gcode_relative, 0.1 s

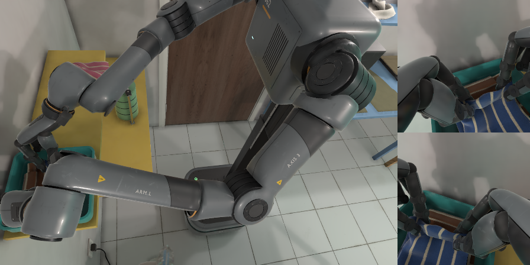R 699 188 444, -5 45 -89, 100 0 -6, 0, tips 16 34 125, 24 50 125, 6 51 125, -14 42 56. L 696 265 447, -6 -46 -89, -100 0 7, 0, tips 16 -35 124, 24 -51 125, 6 -51 125, -14 -42 57. Base. Camera 456 503 1026, -21 -53 -82, -97 18 14

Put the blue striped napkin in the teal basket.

T1 G91 G1 X1.6 Y0.0 Z-1.4
T2 G91 G1 X2.1 Y0.1 Z-1.5
